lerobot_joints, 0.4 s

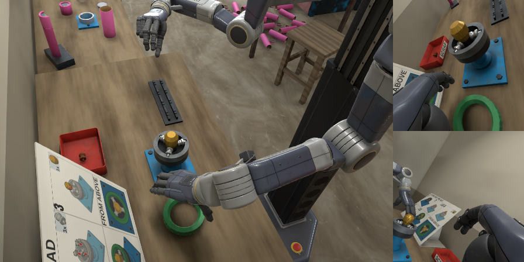R joints 54 16 -1 71 84 -113 -88, 397 -293 207, 30 69 -65, 42 52 74, 54, tips 15 12 125, 24 81 125, 6 82 125, -10 40 66, -22 39 59. L joints 14 6 -7 87 35 -78 -68, 435 147 76, 0 0 -100, -52 85 0, 96, tips 15 24 116, 21 -119 116, 4 -119 118, -13 -119 114, -29 -116 94. Torso joints 727. Base. Camera 578 496 761, -26 -61 -75, -94 33 6
{"right_j1.pos": 54.0, "right_j2.pos": 16.0, "right_j3.pos": -1.0, "right_j4.pos": 70.7, "right_j5.pos": 84.3, "right_j6.pos": -113.0, "right_j7.pos": -87.5, "right_grip.pos": 57, "right_thumb_x.pos": 14.7, "right_thumb_y.pos": 12.1, "right_thumb_z.pos": 124.5, "right_index_x.pos": 23.8, "right_index_y.pos": 81.3, "right_index_z.pos": 125.5, "right_middle_x.pos": 6.3, "right_middle_y.pos": 81.8, "right_middle_z.pos": 124.9, "right_ring_x.pos": -9.9, "right_ring_y.pos": 39.9, "right_ring_z.pos": 65.9, "right_little_x.pos": -21.8, "right_little_y.pos": 38.6, "right_little_z.pos": 59.2, "left_j1.pos": 13.9, "left_j2.pos": 5.8, "left_j3.pos": -6.8, "left_j4.pos": 87.4, "left_j5.pos": 34.7, "left_j6.pos": -77.9, "left_j7.pos": -68.4, "left_grip.pos": 100, "left_thumb_x.pos": 14.9, "left_thumb_y.pos": 24.1, "left_thumb_z.pos": 115.9, "left_index_x.pos": 21.0, "left_index_y.pos": -118.5, "left_index_z.pos": 116.3, "left_middle_x.pos": 4.1, "left_middle_y.pos": -118.9, "left_middle_z.pos": 117.8, "left_ring_x.pos": -12.7, "left_ring_y.pos": -118.6, "left_ring_z.pos": 114.3, "left_little_x.pos": -28.6, "left_little_y.pos": -115.6, "left_little_z.pos": 93.7, "t1.pos": 727.2, "forward.pos": 0.0, "left.pos": 0.0, "turn_left.pos": 0.0}

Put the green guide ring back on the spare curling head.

{"right_j1.pos": 54.0, "right_j2.pos": 16.0, "right_j3.pos": -1.0, "right_j4.pos": 70.7, "right_j5.pos": 84.3, "right_j6.pos": -113.0, "right_j7.pos": -87.5, "right_grip.pos": 57, "right_thumb_x.pos": 14.4, "right_thumb_y.pos": 11.4, "right_thumb_z.pos": 124.9, "right_index_x.pos": 23.8, "right_index_y.pos": 81.5, "right_index_z.pos": 125.5, "right_middle_x.pos": 6.3, "right_middle_y.pos": 81.8, "right_middle_z.pos": 124.9, "right_ring_x.pos": -9.9, "right_ring_y.pos": 40.0, "right_ring_z.pos": 66.1, "right_little_x.pos": -21.6, "right_little_y.pos": 38.6, "right_little_z.pos": 59.2, "left_j1.pos": 13.8, "left_j2.pos": 5.3, "left_j3.pos": -6.7, "left_j4.pos": 81.4, "left_j5.pos": 35.6, "left_j6.pos": -72.5, "left_j7.pos": -72.1, "left_grip.pos": 100, "left_thumb_x.pos": 14.8, "left_thumb_y.pos": 23.5, "left_thumb_z.pos": 116.4, "left_index_x.pos": 21.0, "left_index_y.pos": -117.5, "left_index_z.pos": 117.3, "left_middle_x.pos": 4.1, "left_middle_y.pos": -118.2, "left_middle_z.pos": 118.3, "left_ring_x.pos": -12.7, "left_ring_y.pos": -118.2, "left_ring_z.pos": 114.3, "left_little_x.pos": -28.6, "left_little_y.pos": -115.5, "left_little_z.pos": 93.8, "t1.pos": 727.2, "forward.pos": 0.1, "left.pos": 0.0, "turn_left.pos": 0.0}
